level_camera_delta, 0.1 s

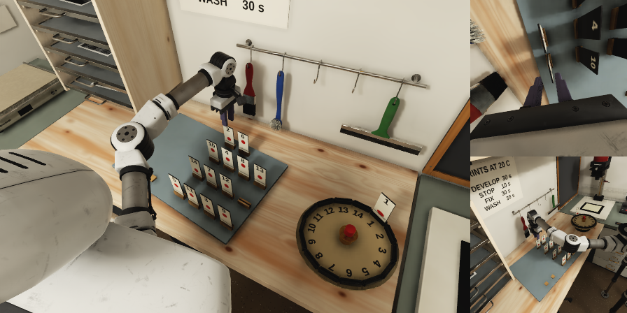R -63 695 815, 0 100 1, -60 1 -80, 26. Base. Camera 844, -4 74 67, 100 5 0

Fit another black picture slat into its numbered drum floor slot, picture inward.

R500506499 B500500500
